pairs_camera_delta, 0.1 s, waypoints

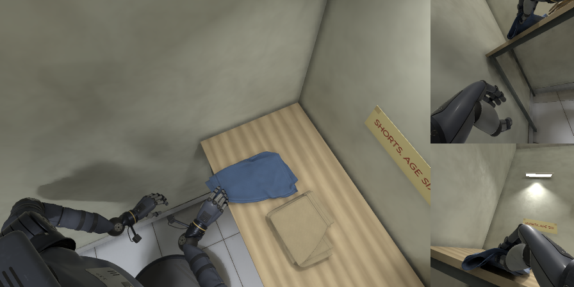R 13 182 1113, 46 -58 67, 35 -58 -74, 1, tips 15 35 125, 21 51 126, 1 50 126, -12 47 122, -28 49 109. L -238 289 1291, 48 21 85, -52 85 8, 36, tips 15 -21 124, 21 -72 126, 4 -72 125, -13 -73 122, -28 -75 109. Base. Camera 1916, -9 -46 -89

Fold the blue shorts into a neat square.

R: position x=-26 y=-9 z=-38 rotation rx=-2.6 ry=-6.1 rz=+3.4 grip=-1 thumb thumb_x=+5 thumb_y=+40 thumb_z=-20 index index_x=-2 index_y=-22 index_z=-10 middle middle_x=+3 middle_y=-11 middle_z=-6 ring ring_x=+0 ring_y=+0 ring_z=+0 little little_x=+0 little_y=+0 little_z=+0 | L: position x=-1 y=-1 z=+0 rotation rx=+0.0 ry=+0.4 rz=-0.5 grip=+1 thumb thumb_x=+0 thumb_y=+1 thumb_z=+0 index index_x=+0 index_y=-1 index_z=+0 middle middle_x=+0 middle_y=-1 middle_z=+1 ring ring_x=+0 ring_y=+0 ring_z=+0 little little_x=+0 little_y=+0 little_z=+0 | base forward=-1 left=+0 turn_left=+0.0
